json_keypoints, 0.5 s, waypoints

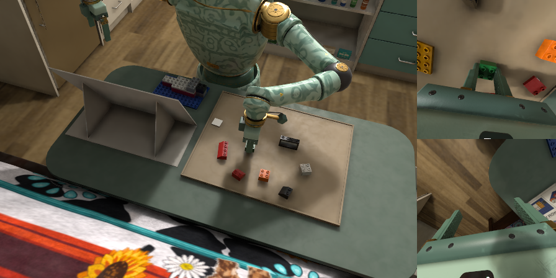R 455 -332 183, 0 0 -100, 35 94 0, 110. L 542 354 28, 0 0 -100, 96 27 0, 30. Base. Camera 1272 590 957, -56 -31 -77, -50 87 2
{"right": {"points": [454.7, -331.9, 302.8, 432.6, -393.0, 182.8, 477.5, -271.0, 182.8]}, "left": {"points": [542.4, 353.1, 147.6, 566.3, 360.5, 27.6, 517.8, 346.8, 27.6]}, "base": [0.0, 0.0, 0.000]}

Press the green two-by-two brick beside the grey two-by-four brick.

{"right": {"points": [454.7, -332.2, 302.8, 432.6, -393.3, 182.7, 477.5, -271.3, 182.8]}, "left": {"points": [507.3, 277.3, 190.8, 516.8, 279.9, 70.8, 497.3, 275.2, 70.8]}}
